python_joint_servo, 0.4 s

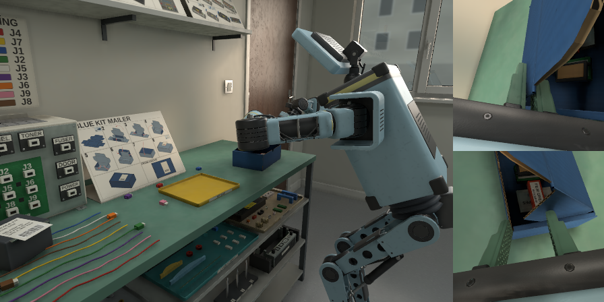R joints 94 56 -62 117 96 -57 -46, 497 -131 126, 19 71 -68, 95 4 31, 44. L joints 114 55 -93 125 44 -29 -15, 535 87 137, 57 -69 -45, -64 -3 -76, 7. Torso joints 357. Base. Camera -158 1274 441, 56 -79 -26, -82 -58 0
right.servo_j([1.648, 0.981, -1.074, 2.047, 1.677, -0.994, -0.809])
right.gripper.move(0.044)
left.servo_j([1.987, 0.964, -1.624, 2.182, 0.762, -0.506, -0.266])
left.gripper.move(0.007)
torso.move(0.357)
base.move(0.000, 0.000, 0.000)

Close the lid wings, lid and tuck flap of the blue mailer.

right.servo_j([1.990, 0.877, -1.066, 1.987, 1.715, -1.371, -0.584])
right.gripper.move(0.058)
left.servo_j([1.804, 0.979, -1.538, 2.230, 0.427, -0.521, -0.179])
left.gripper.move(0.005)
torso.move(0.359)
